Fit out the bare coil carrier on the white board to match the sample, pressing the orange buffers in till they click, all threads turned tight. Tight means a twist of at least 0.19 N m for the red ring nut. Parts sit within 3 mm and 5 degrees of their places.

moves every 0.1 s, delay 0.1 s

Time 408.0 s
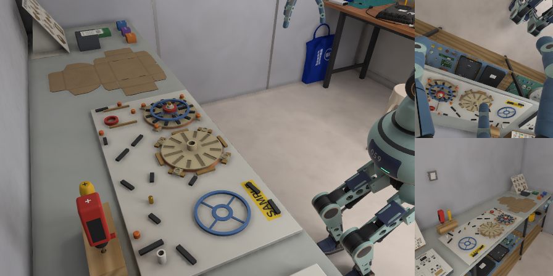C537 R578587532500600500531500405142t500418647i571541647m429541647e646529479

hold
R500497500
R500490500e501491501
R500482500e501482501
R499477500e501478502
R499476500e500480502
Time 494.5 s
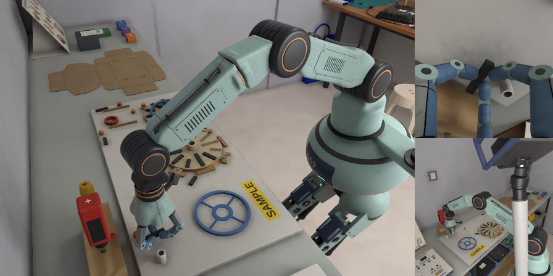C537 R468661365499600499552500415015t500483632i512508631m488508632e534565408

R519490554498502500500
R521496558499502500500
R522499560500502500500
R522500561499502501500
R522500562499502501500
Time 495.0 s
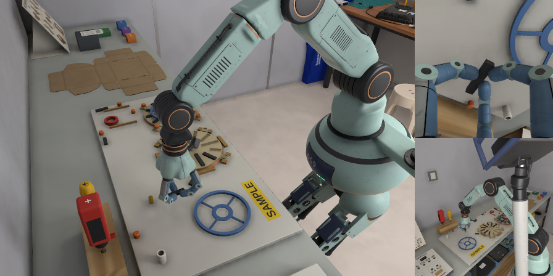C537 R479657395497600496549498413015t500483632i512508631m488508632e542543424

R522499561499502500500
R522500560499502500500
R522500560500503500500
R522500560500503500500
R520500557499502501500
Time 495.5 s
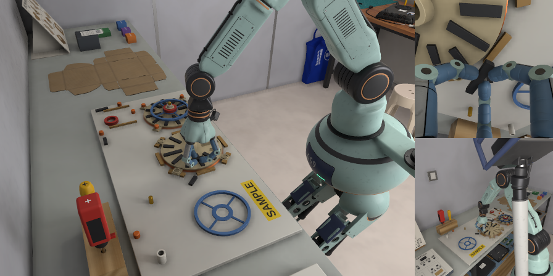C537 R493657431495600493545496411014t500483632i512508631m488508632e552529442

R519500553499502501500
R517500546
R513501537500502500500
R509505527500502500500
R506507518500501500500
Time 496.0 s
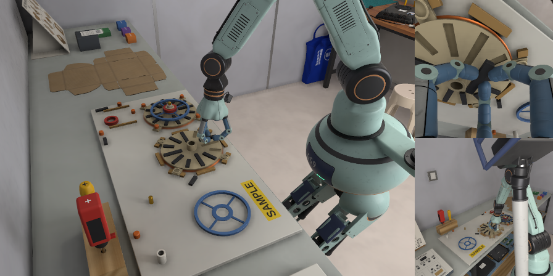C537 R501657453493599491542494409014t500483632i512508631m488508632e556525450

R503506509
R501502503
hold
Ri499497499m501497498
R500501500
R499505499499500502500
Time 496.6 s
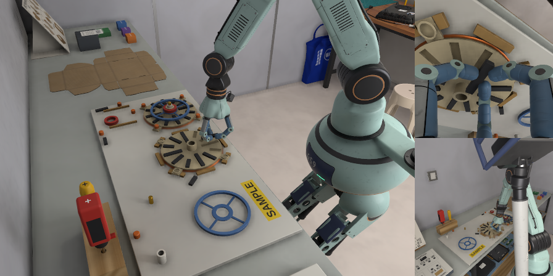C537 R502659456494599491541494409014t500483632i512508631m488508632e555526453

R499510500498500503500
R500511501
R500509500
R500506500
R500505500
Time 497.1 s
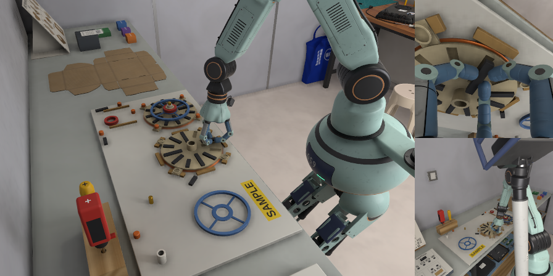C537 R502664456491599489542494409014t500483632i512508631m488508631e552528453

R501503501
R501501502t500502499i498499499m501499499
Rt500501500i499500500m500499500
Rt500499500i501500500m499501500
Rt500496500i503501500m497501500
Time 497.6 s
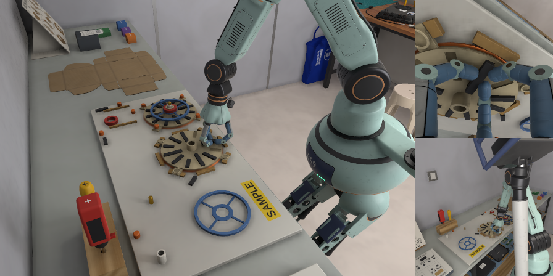C537 R502665457491599489542494409015t500483633i512509632m488508632e551528454

Ri504501500m497502500
hold
Ri502501500m498501500
Ri502501501m498501501
Rt500498500i503502501m496501501
R500497500
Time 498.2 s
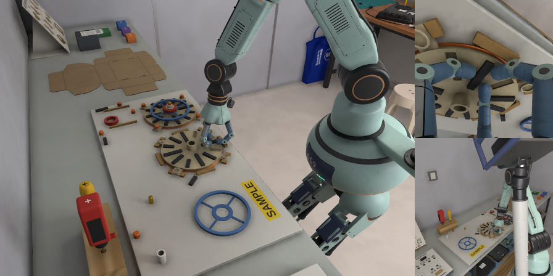C537 R502665457491599489542494409023t500479632i516510632m484510632e552528454

R500494500i503501500
R500495500
Ri501500500
R500500500
hold
R500498500500499500500t500494500i505503500m495503500
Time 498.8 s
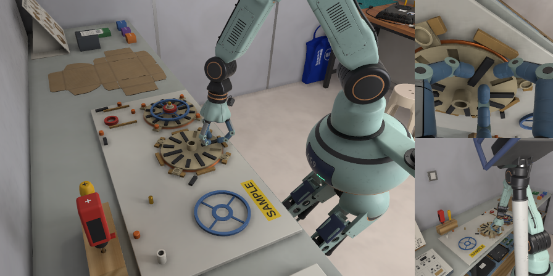C537 R502663457491599489542494409029t500477632i519511632m481511633e553527453

R500491500501498500500t500489504i515509510m484509510
R499482499502497499500t500482512i518510512m482510512
R496472493503495498500t500481513i515509511m484509511
R491467485503494497500i510506506m490506506
R483468472504494497500
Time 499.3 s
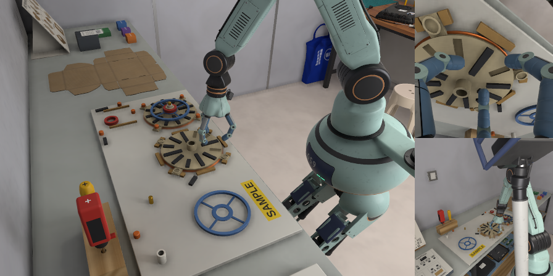C537 R501654455493599492547496412070t500457645i537522645m462521645e559523451

R475472461504494497500
R469482453504494497500
R467492450504494498500t500498500
R466498448504494498500
R467500448503494498500t500499500
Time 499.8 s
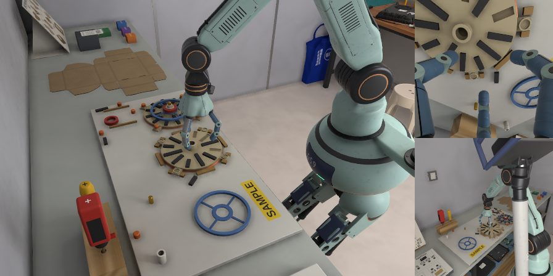C537 R488644435498600499555500417079t500453646i541524646m459524647e556526443

R467501448503494498500
R467501448503494499500
R467500449504494499500
R468500449504493499500
R469503451504493499500
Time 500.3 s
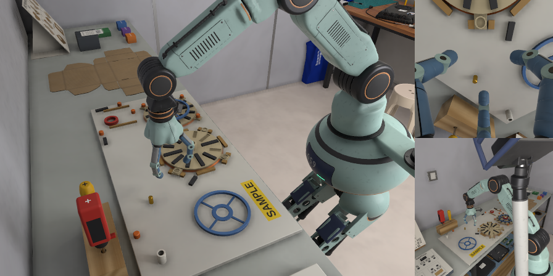C537 R468644405503600508566504425079t500452646i541524646m459524647e538546426

R471506456503494499500
R476509463503494499500
R481513471504494500500
R488515481503495500500
R493515489502497500500
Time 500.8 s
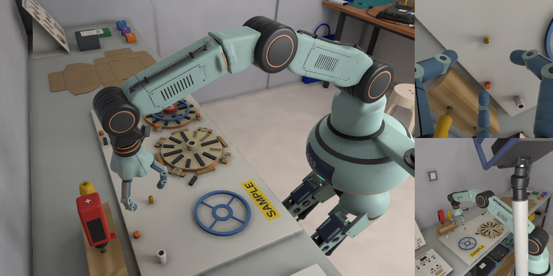C537 R455647386504599515573508432079t500452646i541524646m459524647e529569415

R496509496
R498503499
hold
hold
R499508500
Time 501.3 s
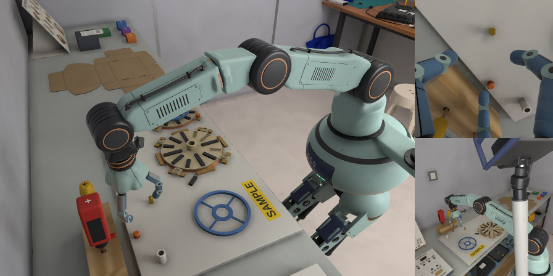C537 R453651383504598517575509434079t500452646i541524646m459524647e527577412

R499516500
R499519501
R499518501
R499514500500499500500
R500510500
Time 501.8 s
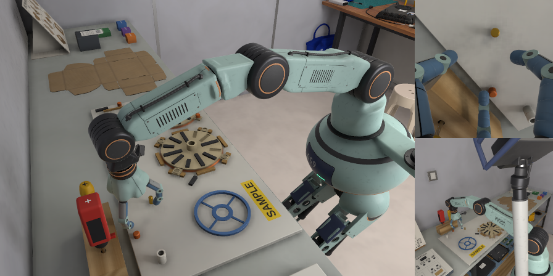C537 R453659383504598517575509434079t500452646i541524646m459524647e526580412

R500508500
R500506500
R501503499
R504500497
R507499494
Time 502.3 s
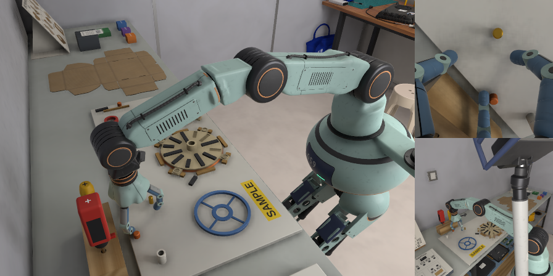C537 R453662383503598517576509435079t500452646i541524646m459524647e526582412

R510500491
R511500490
R510499491
R506498495
R501497500
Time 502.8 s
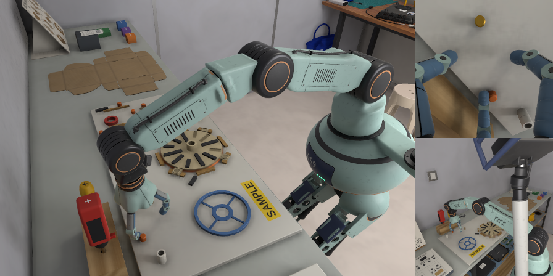C537 R458662379503598517575509435079t500452646i541524646m459524647e528577410

R498493501
R499488501t500505499i496498499m504498499
R500484500t500503500i496497500
R500483500t500504499i497498499
R500488500t500505499i495497499m505497499
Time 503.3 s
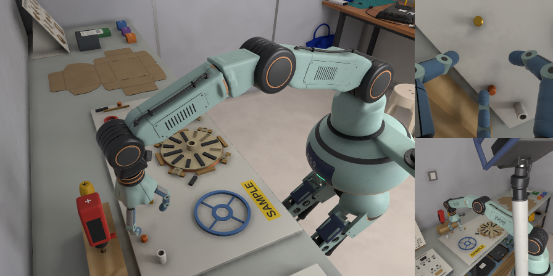C537 R458657379503598517576509435074t500455646i539523646m461522646e529575410

Rt500502499i499500499m501499499
hold
Rm499501500
R500499500t500503496i496497493m504498493
R500492499498500501500t500509492i490494487m510494487
R501484496496500501500t500511489i490494489m510494489
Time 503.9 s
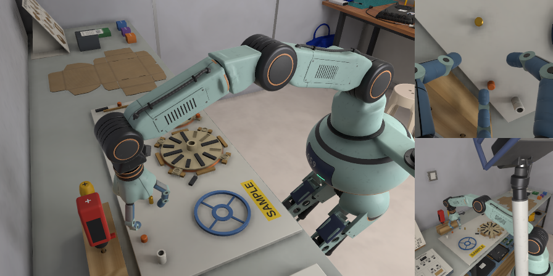C537 R458654379503598517576509435067t500458644i536521644m464521644e529574410

R502482487494501501500t500511491i491495493m509495493
R503485477493501501500i491495498m509495498
R503500474492500501500i495497499m505497499
R503514478493500501500t500503499i496497500m504497500
R502519487494500501500t500505500i497498500m502499500
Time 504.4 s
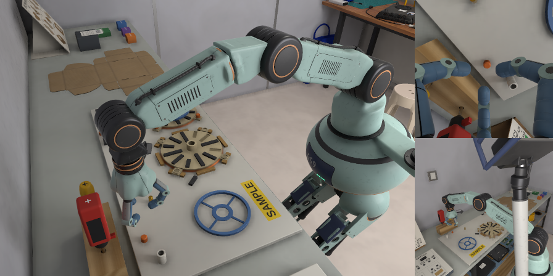C537 R459648370501600506575503434035t500472633i521512633m479512633e531569410

R501517494496500501500t500499500i496498500m504498500
R500510498t500500499i495497498m505497498
R500504499499500500500t500501500i499500500m501500500
Rt500505499i497498498m502499498
Rt500501500i501501500m499501500
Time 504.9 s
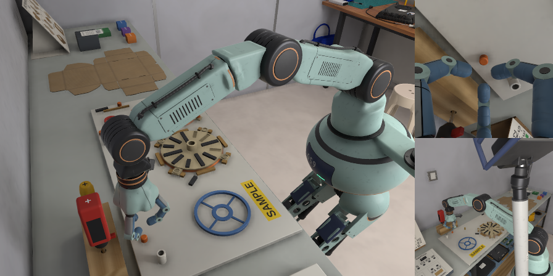C537 R459655366500600500575500434026t500474632i516509632m483510632e531570409

Rt500502501i502501501m498501501
R500503500t500501501
R499507500
R499514500
R499520500
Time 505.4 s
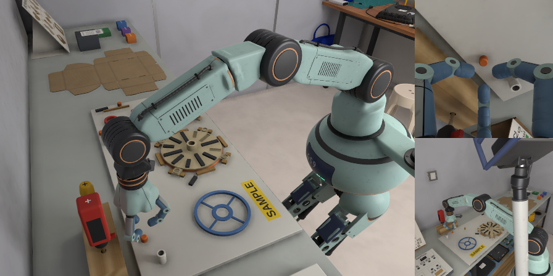C537 R459656366500600500575500434027t500478633i518510633m482511632e531571409

R500520500
R500517500
R500511500
R500508500
R500505500
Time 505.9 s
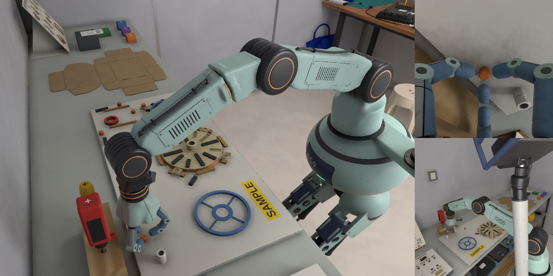C537 R459666366500600500575500434027t500478633i518510633m481511633e530575409

R500503500
hold
hold
Rt500506500i496498500m504497500
hold
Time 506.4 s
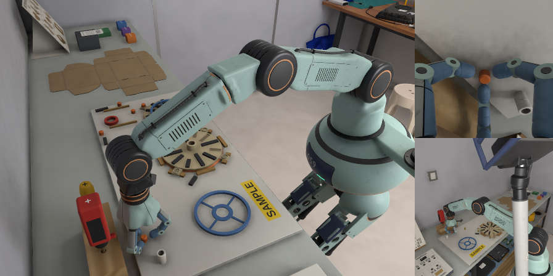C537 R459667366500600500575500434027t500478633i518510633m481511633e529576408

Ri496497500m504497500
Rt500504500i496497500m505498500
Rt500499500i499500500m501500500
Rt500505496i493496495m507496495
Rt500510493i486492489m514492489
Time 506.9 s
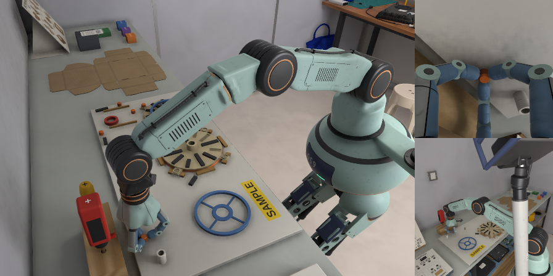C537 R459667366500600500575500434015t500484633i514508633m486508633e529576408

Rt500515489i480489482m520489482
Rm519490484
Rt500513491i481490484
Rm518490485
Rt500512492i482490485
Rt500511492i483491486m517491486
Rm517491487
Rt500510493i484491487m516491487
R500496500500502500500
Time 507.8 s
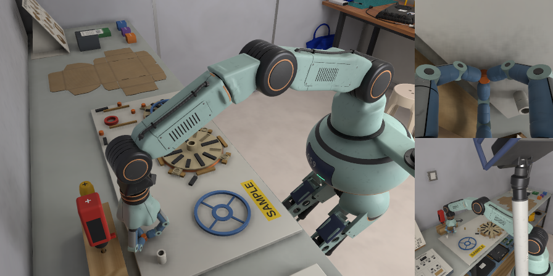C537 R459667366500600500575500434011t500487631i512506631m488506631e529576408

R500487501500507500500i484492488m516492488
R502478506500513500500
R504471514500517500500
R507469525500519500500
R510471539500520500500t500509494i485492488m515492488
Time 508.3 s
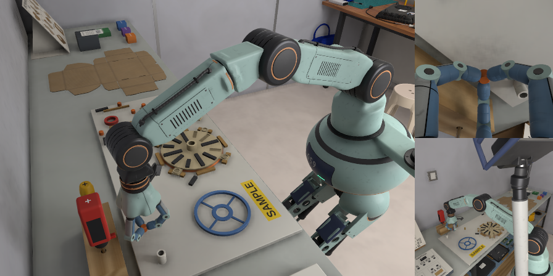C537 R460659369500600500562500422011t500487631i512506631m488507631e531568411

R513479550500520499500
R515489556501519499500m515492489
R516496559501519499500
R515500559500520499500
R514504556500520499500
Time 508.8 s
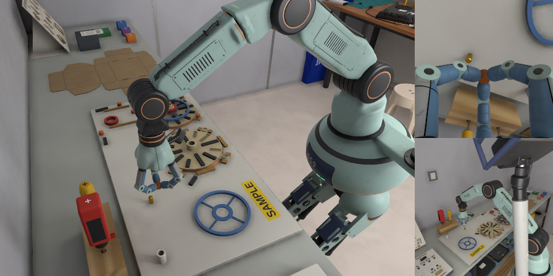C537 R467649395499600500530500404011t500487631i512506631m488506631e539546425

R514508552501519499500
R512513544501519500500
R509518534501520500500
R506519523501517499500
R503518513501512499500i485493489m514493489
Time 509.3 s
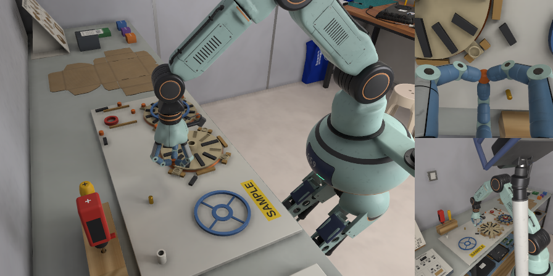C537 R474655421499600500492500400011t500487631i512506631m488506631e542539436

R501513506500507500500
R501506501
R501502500
R500500500
hold
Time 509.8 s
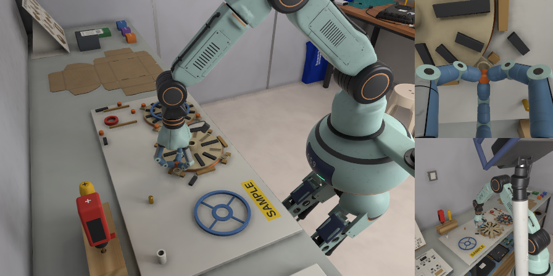C537 R476660425500600500480500402011t500487631i512506631m488506631e540540437

R499503500
R499508500
R499510500499500500500
R499509500
R500507500
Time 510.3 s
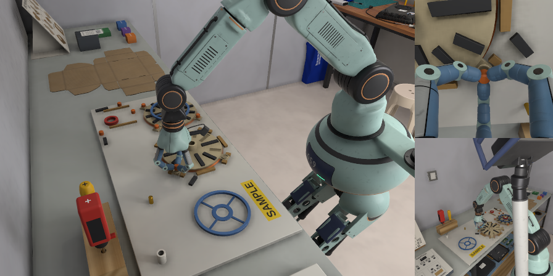C537 R475663425500600499480499402011t500487631i512506631m488506631e538542437

R500506500
R500506500
R500507500
R500509500i484493488m515493488
R500511500t500510494i483492487m517492487
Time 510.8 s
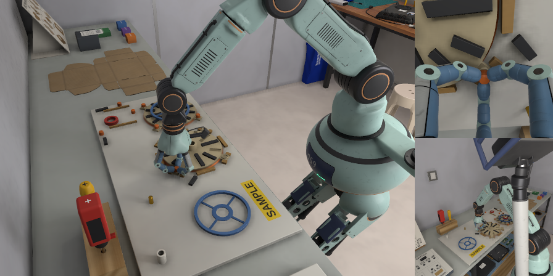C537 R475665425500600499480499402011t500487630i512506631m488507631e537543437

R500511500t500512492i482490486m517490486
Rt500514491i480489484m520489484
R500508500t500515490i479488482m521488482
R500503500i478488482
R500501500t500508495i488493492m512493492
R500501500t500500499i499500500m501500500
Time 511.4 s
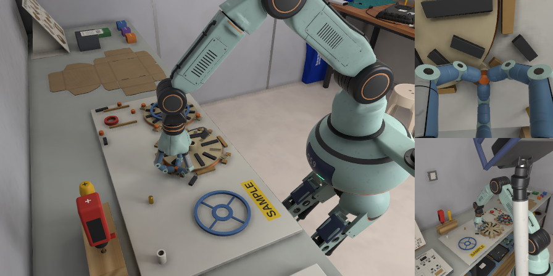C537 R475666425500600499480499402011t500487630i512506631m488507630e537543437

Rt500498500i502501500m498501500
Rt500496500i503502500m497502500
Rt500497500
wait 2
Rt500499501i501501501m499501501
R500497500t500496501i503502501m497502501
R500493500t500496502m496502502
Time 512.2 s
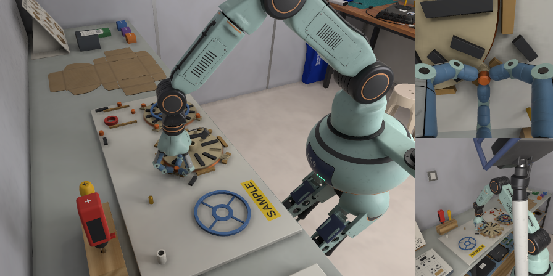C537 R475666425500600499481499402018t500483630i515508631m485508631e537543437

R500493500i503502501m497502501
Rt500498501
hold
hold
hold
R500492500
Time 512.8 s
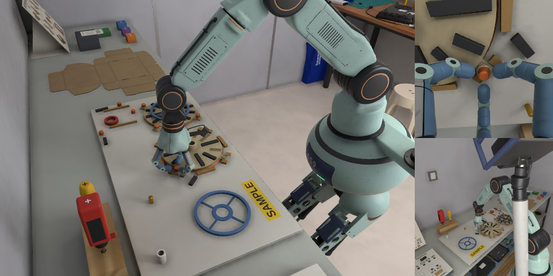C537 R475664425500600499480499402027t500478632i518510632m482511632e538542437

R500483500501500500500
R500477500
R500475500
R500478500
R500482500
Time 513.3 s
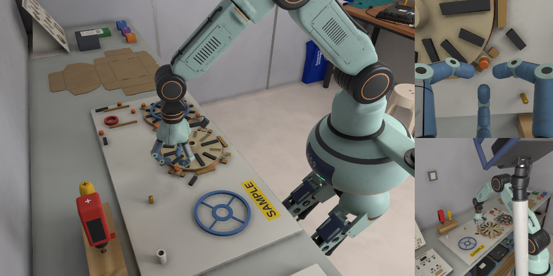C537 R475655425500600500481500402027t500478632i518510632m482511632e542538438

R500491500
hold
R500500500
hold
hold
B500498500
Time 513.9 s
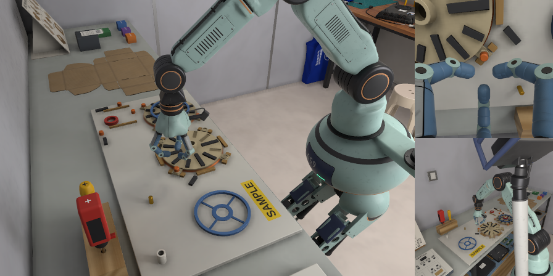C537 R475650425500600500480500402027t500478632i518510632m482511632e544536438

B500495500
B500492500
B501488500
B502485500
B502482500
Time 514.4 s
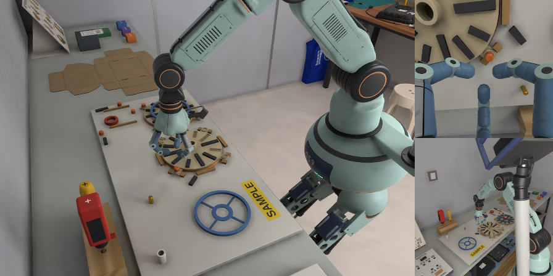C537 R474650428500600500480500402027t500478632i518510632m482511632e543536441

B502479500
R500500500 B502476500
B503473500
B503471499
B503469499
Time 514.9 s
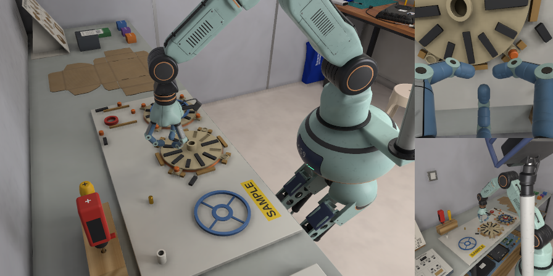C537 R468650440500600500480500402027t500478632i518510632m482511632e537536455

B503467500
B503465500
B504464500
B504463500
B504461500
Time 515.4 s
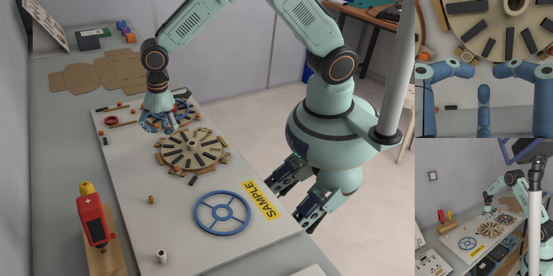C537 R462650456500600500480500402027t500478632i518510632m482511632e530536469

B504460499
B504461499
B504461500
B503462500
B503463500
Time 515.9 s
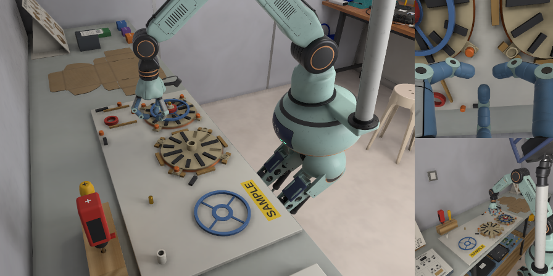C537 R453650475500600500480500402027t500478632i518510632m482511632e522536489

B504463500
B504464500
B503465500
B503467499
B503469499
